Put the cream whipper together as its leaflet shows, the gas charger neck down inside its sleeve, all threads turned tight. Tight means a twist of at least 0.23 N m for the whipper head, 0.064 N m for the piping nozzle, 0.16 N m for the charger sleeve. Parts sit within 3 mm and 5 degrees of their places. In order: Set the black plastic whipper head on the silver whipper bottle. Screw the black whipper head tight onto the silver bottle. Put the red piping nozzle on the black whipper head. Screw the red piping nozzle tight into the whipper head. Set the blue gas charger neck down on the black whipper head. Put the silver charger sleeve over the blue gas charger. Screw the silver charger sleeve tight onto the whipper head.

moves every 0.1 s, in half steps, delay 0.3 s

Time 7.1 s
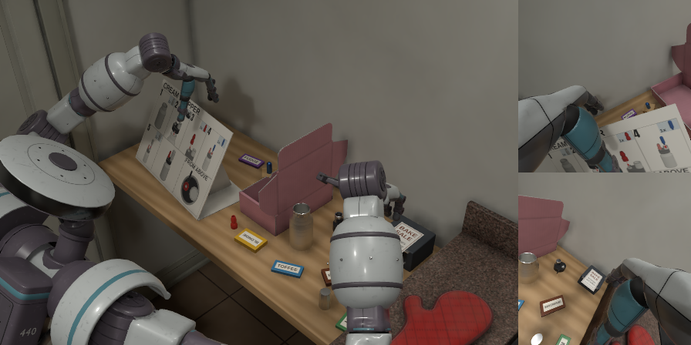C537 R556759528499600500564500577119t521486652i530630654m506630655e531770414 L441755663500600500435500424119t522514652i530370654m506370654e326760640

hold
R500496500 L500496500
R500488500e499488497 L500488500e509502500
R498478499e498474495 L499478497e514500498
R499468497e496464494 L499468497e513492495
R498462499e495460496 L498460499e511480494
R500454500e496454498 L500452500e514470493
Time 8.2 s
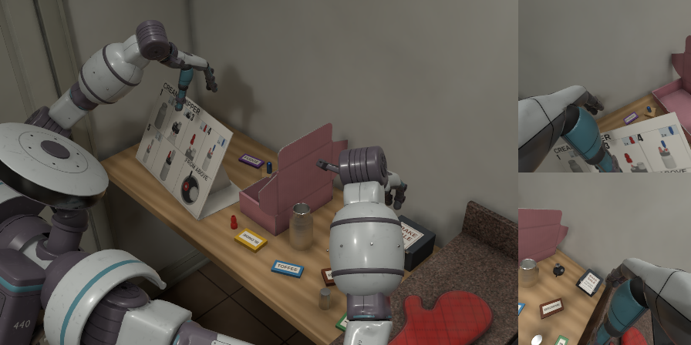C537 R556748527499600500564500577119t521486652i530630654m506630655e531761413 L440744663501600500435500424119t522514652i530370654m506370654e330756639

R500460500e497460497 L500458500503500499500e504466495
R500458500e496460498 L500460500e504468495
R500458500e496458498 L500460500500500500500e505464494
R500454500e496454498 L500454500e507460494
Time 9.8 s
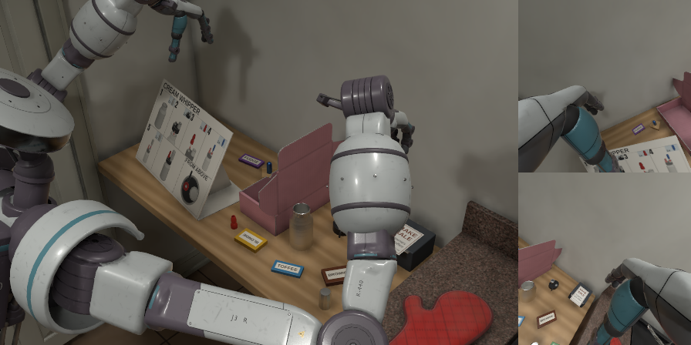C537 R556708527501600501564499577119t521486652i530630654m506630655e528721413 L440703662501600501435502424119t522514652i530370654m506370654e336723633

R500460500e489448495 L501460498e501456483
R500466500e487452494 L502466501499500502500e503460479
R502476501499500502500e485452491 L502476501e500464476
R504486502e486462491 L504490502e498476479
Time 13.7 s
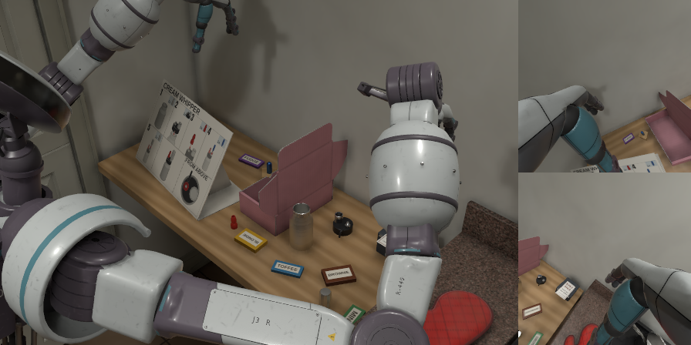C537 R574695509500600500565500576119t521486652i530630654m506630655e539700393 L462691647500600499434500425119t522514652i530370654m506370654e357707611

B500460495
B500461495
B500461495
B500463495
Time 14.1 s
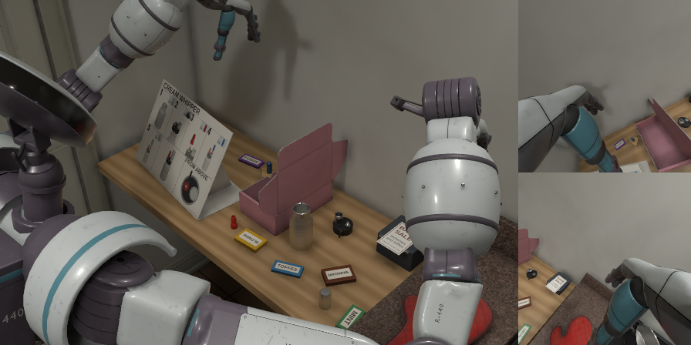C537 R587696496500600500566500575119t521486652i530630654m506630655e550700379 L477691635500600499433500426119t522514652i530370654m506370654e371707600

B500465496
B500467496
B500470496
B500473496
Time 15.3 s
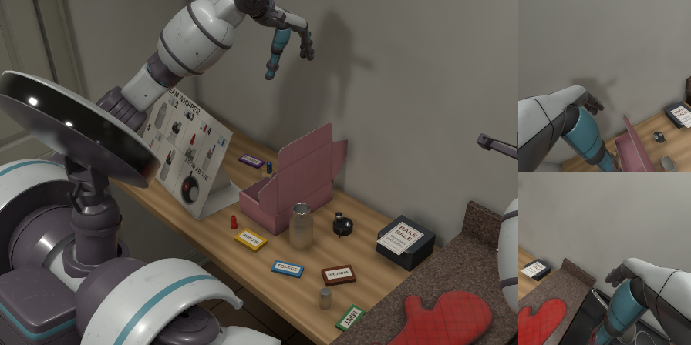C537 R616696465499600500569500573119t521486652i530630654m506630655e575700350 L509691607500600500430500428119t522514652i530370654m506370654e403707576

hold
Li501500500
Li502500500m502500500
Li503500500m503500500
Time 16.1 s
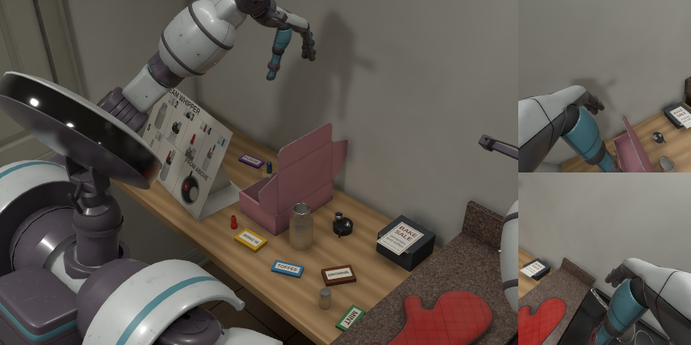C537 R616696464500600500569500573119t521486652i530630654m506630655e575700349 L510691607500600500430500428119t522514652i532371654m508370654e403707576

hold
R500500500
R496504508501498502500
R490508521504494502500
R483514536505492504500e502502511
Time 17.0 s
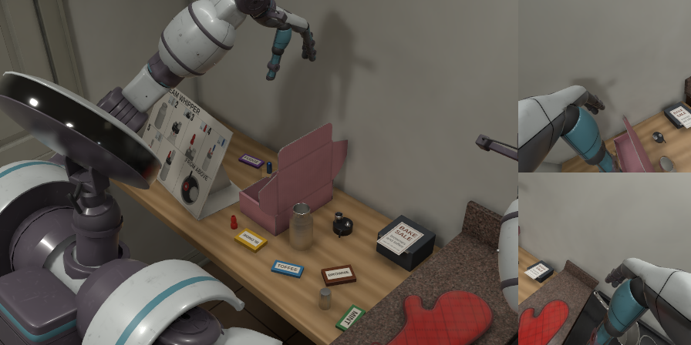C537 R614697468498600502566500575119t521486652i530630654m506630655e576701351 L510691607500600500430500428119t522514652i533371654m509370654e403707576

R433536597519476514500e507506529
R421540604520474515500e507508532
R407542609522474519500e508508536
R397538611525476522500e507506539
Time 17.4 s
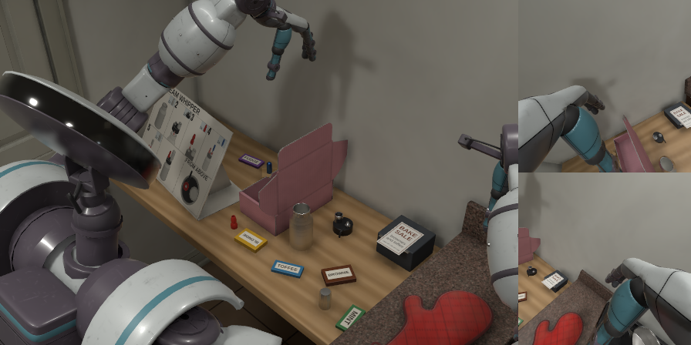C537 R605703484492599509557497582119t521486652i530630654m506630655e577701356 L510691607500600500430500428119t522514652i533371654m509370654e403707576

R386544609525476526500e506510542
R380540608527478530500e506508544
R374536603527480532500e504506545
R371536595528482537500e505508550 Li501500500
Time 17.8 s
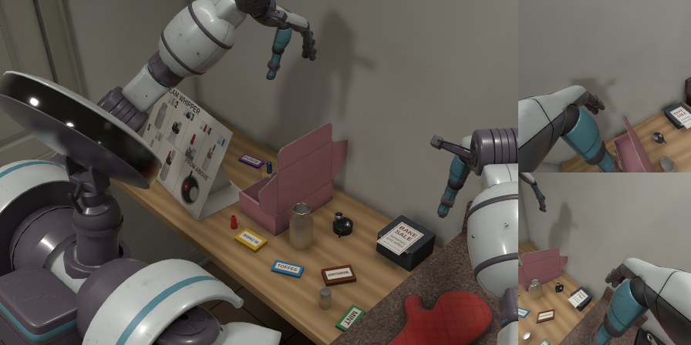C537 R586711507477595520542491590119t521486652i530630654m506630655e579703364 L510691607500600500430500428119t522514652i533371654m509370654e403707576

R372534589524486539500e505506550
R375534583523490540500e503506554
R380530577521494541500e501504555
R391532567519498543500e500504553
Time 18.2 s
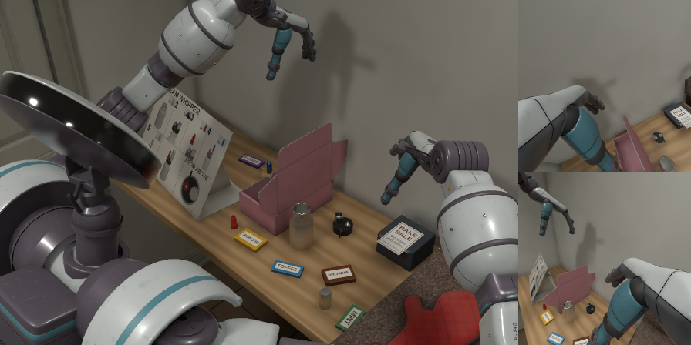C537 R559718528454583530531483594119t521486652i530630654m506630654e580704374 L510691607500600500430500428119t522514652i533371654m509370654e403707576

R401536560516502542500e500504553
R412538555515508540500e500500553
R424542549511512538500e497498553
R439550542506514537500e496498551
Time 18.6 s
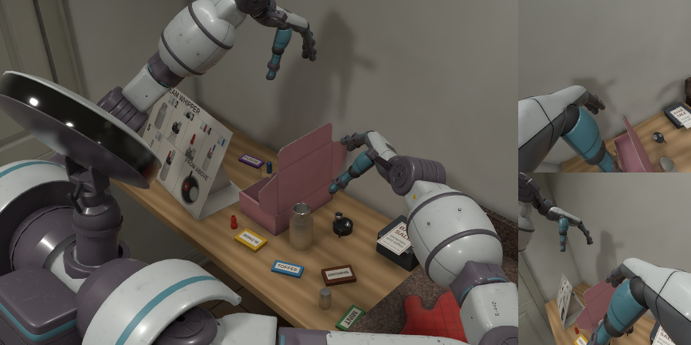C537 R533724544431562537531479593119t521486652i530630654m506630654e580704386 L510691607500600499430500428119t522514652i534371654m509370654e403707576

R453552537504518534500e496494551
R465558531501522530500e495492549
R478564525501524526500e494490548
R486562519497524521500e494488545
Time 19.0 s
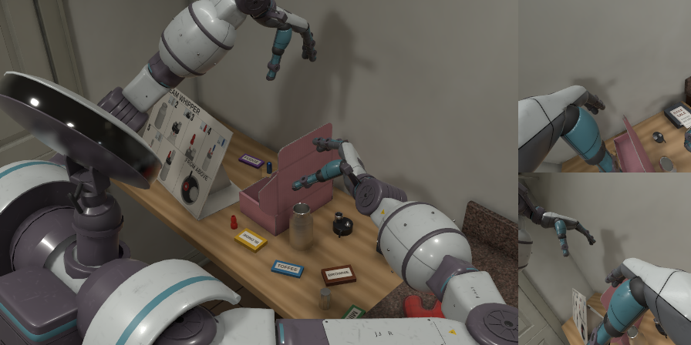C537 R517731555420539546543482589119t521486652i530630654m506630654e580704397 L510691607500600500430500428119t522514652i534371654m509370654e403707576

R493566512495524518500e493488543
R500568507495526513500e494488541
R505562504495524511500e493486539
R509562499493522507500e493488536
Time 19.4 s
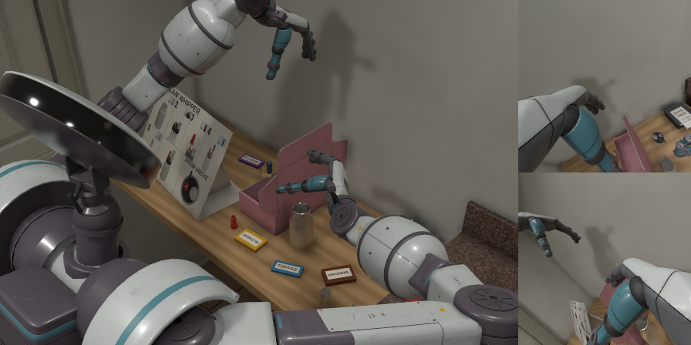C537 R512743561423523559559492580119t521486652i530630654m506630654e579703407 L510691607500600500430500428119t522514652i534371654m509370654e403707576

R514556495493522505500e494488531
R514548493493520505500e494488526
R512542492495516503500e494490523
R512534492496514501500e496492519
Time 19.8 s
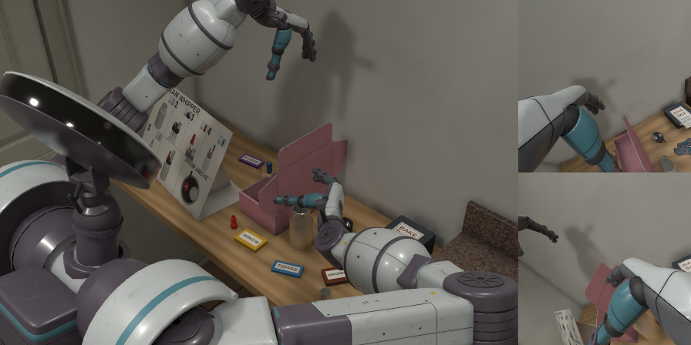C537 R513756562432519571572500569119t521486652i530630654m506630654e577702414 L510691607500600499430500428119t522514652i534371654m509370654e403707576

R510528493496510501500e497494517
R508518497497508499500e498494511
R506508498e497496507
hold
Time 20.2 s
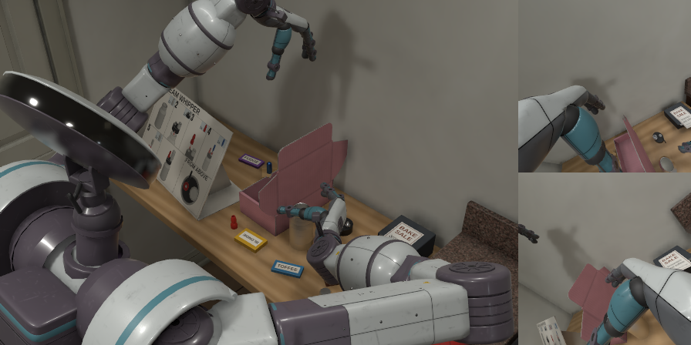C537 R517765561441520578580504560119t521486652i530630654m506630654e576700418 L510691607500600500430500428119t522514652i534371654m509370654e403707576

hold
R500500500
hold
R499504503498502501500t500502501i500499501m500498500 L502502499500498500500t500499500i500504501m500502500
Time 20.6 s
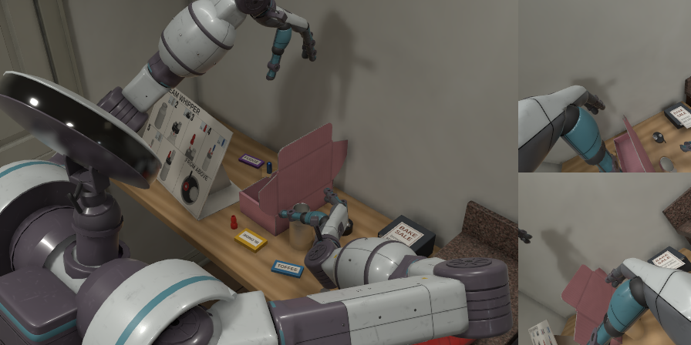C537 R518768560444521580582504557119t521486652i530630654m506630654e576700420 L510691607500600499430500428119t522514652i534371654m509370654e403707576

R501518509496506498500t500505501i500495501m500495500 L517512493500488500500t500495501i500508501m500505500
R504538517497510495500t500508501i500492501m500492500 L533524485500478500500t500492501i500510500m500508500
R506562527494518495500t500509501i500492500m500490500 L556538476500464500500t500490501i500510500m500510500
R509580535490524492500i500495498m500489500 L573548469501454502500t500490500i500510500m500511500
R509588538489526491500t500505500i500497498m500495500 L585556464501446502500t500490500i500510500m500511500
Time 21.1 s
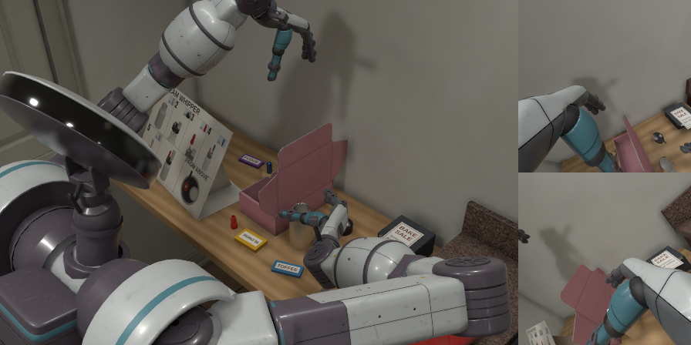C537 R519769561445523581583505555118t522489653i530626655m506628654e575700421 L511692606500600499433500426117t522512652i534375655m509372654e404707576

R506594534489528491500t500504500i500501499m500496500 L588560462503440501500t500490500i500505500m500510500
R503584522490526492500t500503500i500499500 L585568461503438501500t500494500i500504500m500505500
R499568513491520494500t500505500i500495500m500497500 L582574464503440501500t500495500i500503500m500505500e592502461
R501550504494516495500t499500500i500499500m500499500 L572584470503440501500t500493500i500505500e568468475
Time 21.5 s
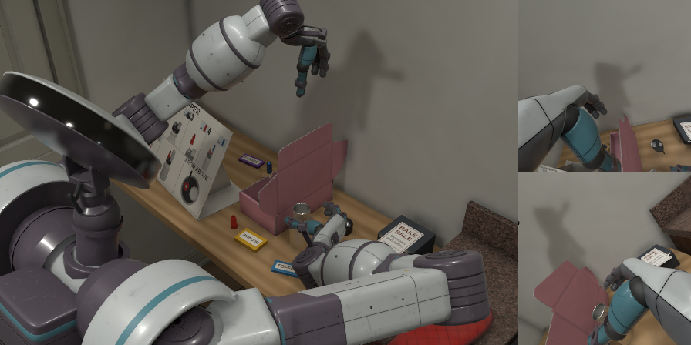C537 R521785568459530586590503543097t522498654i530616655m506616654e570707433 L524701601500600499458499409090t522498653i534389655m509386654e418710572

R497538499495512496500t500503500i500498500m500499500 L560592478503440501500t500499500i500501500m500501500e551440487
R497522499t500499500i500501500m500501500 L543602488503440501500t499500500m500501500e546442486
L531608496502440499500e550456481
L521608503502440499500e552474474
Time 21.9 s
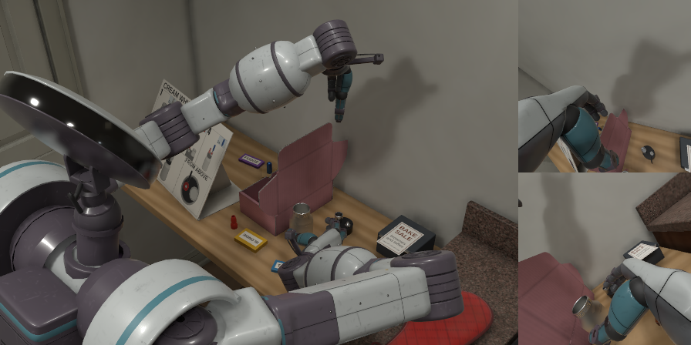C537 R522800571473536589596501529090t521503653i530613655m506614654e563717442 L541717594501600499501499400076t522490653i534394655m509393654e437710565

L512612507500444500500e550492471
L504610509500464500500e531504481
L501610512e510522490
L496612512e500542493
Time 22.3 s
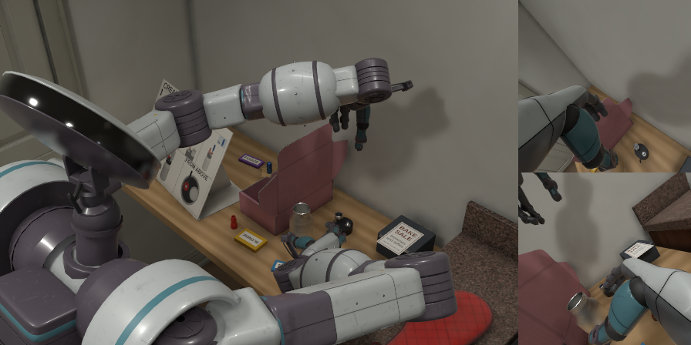C537 R521803571476537589596500526092t521502654i530614655m506614654e562719443 L548739592500600500544500410076t521490653i534394655m509394654e447700561

L496614512e499554491
L496614512e498554489
L496614512e499556488
L493608512e498552487
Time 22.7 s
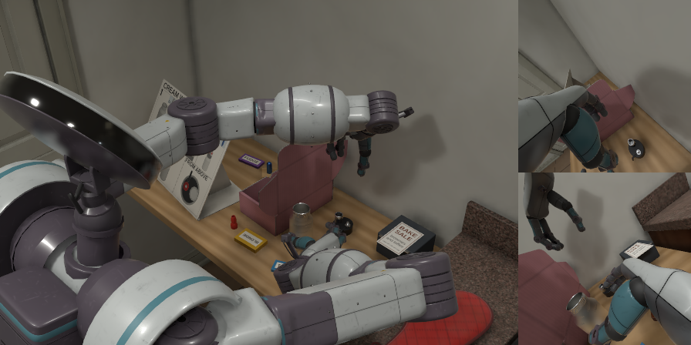C537 R522802571476537589596500526092t521502654i530614655m506614654e562719443 L549763594499600500558500418076t521490653i534394655m509394654e451705558

L489604512e500548486
L490588510
L493570507
L495552506
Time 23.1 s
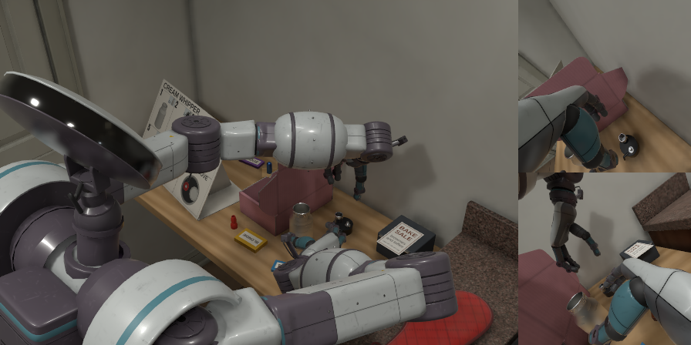C537 R522803571476538589596500526092t521502654i530614655m506614654e562719443 L548786597499600499557500418076t521490653i534394655m509394654e452716555

L496538505
L497520502
hold
hold
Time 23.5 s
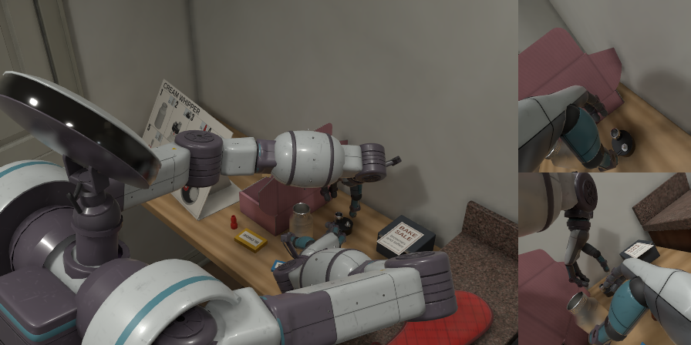C537 R521803571476538589596500526092t521502654i530614655m506614654e562718443 L546802599500600499557500418076t521490653i534394655m509394654e452723552

L500500500
hold
hold
hold
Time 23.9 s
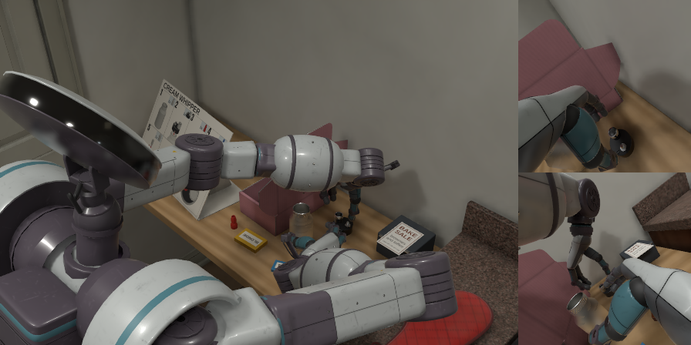C537 R522802571476537589596500526092t521502654i530614655m506614654e562718443 L546805599500600500557500418076t521490653i534394655m509394654e452725551

R502500499 L502500499
hold
hold
hold
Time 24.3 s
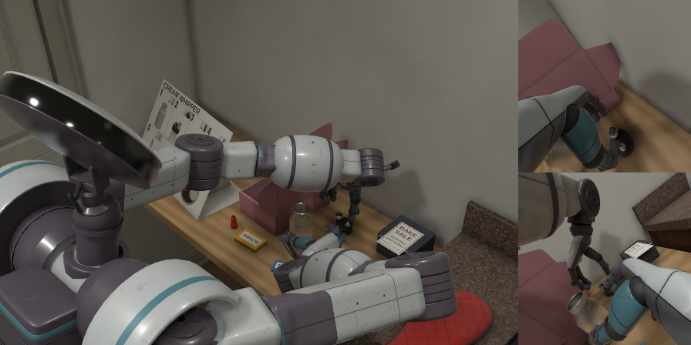C537 R522803571476537589596500526092t521502654i530614655m506614654e562718443 L546805599500600500557500418076t521490653i534394655m509394654e452725551

R493508512 L507518500
R485518525 L513538501
R479526533 L513554498
R481526537 L510554500
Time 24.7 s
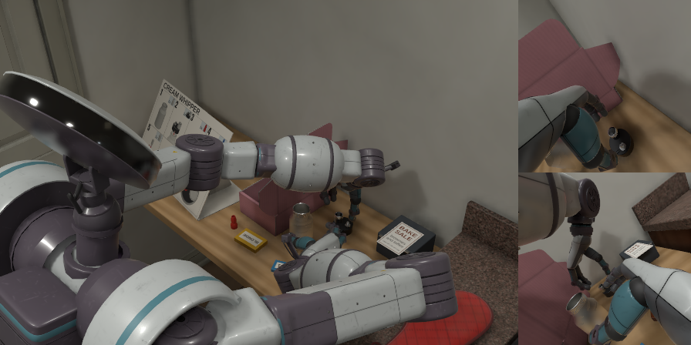C537 R522803571476537589596500526092t521502654i530614655m506614654e562718443 L546805599500600500557500418076t521490653i534394655m509394654e452725551

R484520533 L507550500
R488518528 L503544501
R494510523 L502532499e510508486
R494508519 L499526498
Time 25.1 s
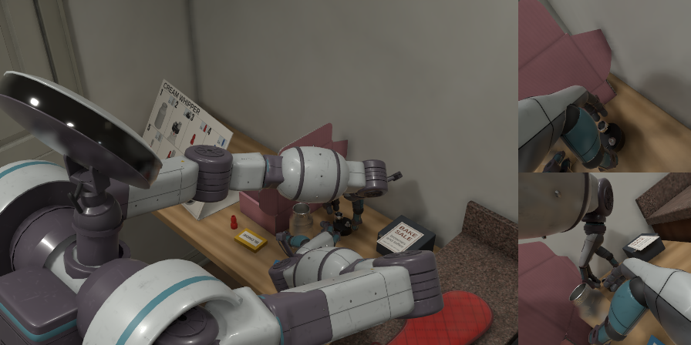C537 R518808578475537589596500527092t521502654i530614655m506614654e558723449 L548816599500600499557500418076t521490653i534394655m509394654e457729545

hold
R499502503 L500506500
hold
R500500500
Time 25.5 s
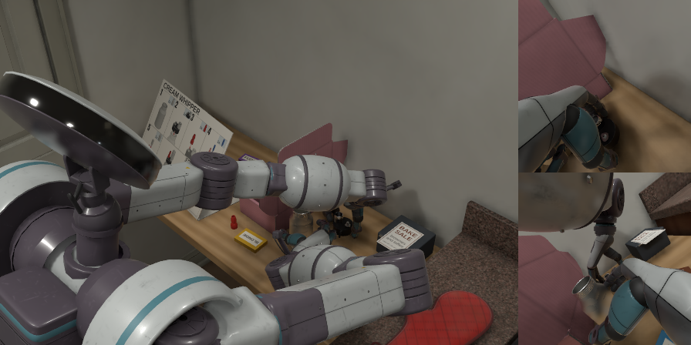C537 R516810583475537589596500527092t521502654i530614655m506614654e554725453 L548822599500600499557500418076t521490653i534394655m509394654e460731542

Rt500501500i500499500m500498500 Lt500498500i500502500m500502500
Rt500504500i500495500m500495500 Lt500495500i500505500m500505500
R501498502t500507500i500492500m500492500 L500500500500502500500t500492500i500508500m500508500
Rt500510500i500490500m500490500 L500500500t500490500i500510500m500510500
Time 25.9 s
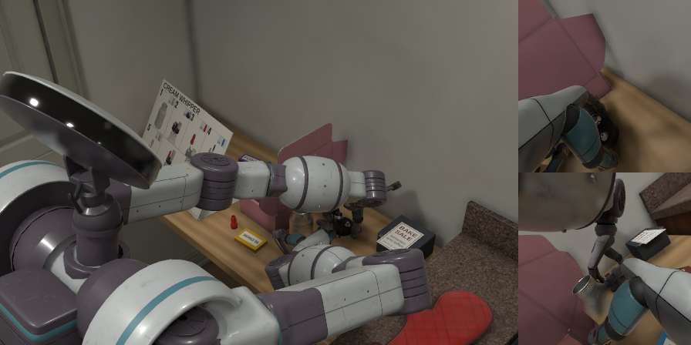C537 R516810583475537589596500526092t521502654i530614655m506614654e554726453 L548823599500600500557500418076t521490653i534394655m509394654e461732541

Rt500510500i500490500m500489500 Lt500489500i500511500m500511500
Rt500510500i500490500m500489500 Lt500490500i500510500m500510500
Rt500509500i500489500m500489500 Lt500501500i499500500m501500500
Rt500498500i501500500m500499500 Lt501489498i499504499m500504498
